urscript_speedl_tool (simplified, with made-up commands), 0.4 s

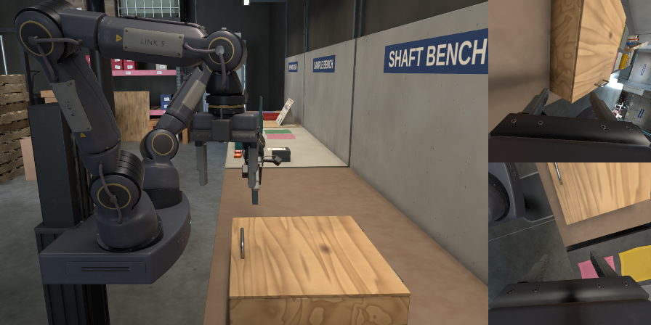R -32 191 670, 0 100 0, 98 0 -20, 80. L 35 404 1229, 1 65 -76, 2 -76 -65, 80. Base. Camera 1374, 0 23 97, 100 1 0

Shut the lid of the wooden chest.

right: speedl(in_tool([0.000, 0.000, 0.000, 0.00, 0.00, 0.00]), a=5)
right: rq_move(69)
left: speedl(in_tool([0.003, -0.044, -0.104, 0.00, 0.00, 0.00]), a=5)
left: rq_move(69)
set_base([0.000, 0.000, 0.000])
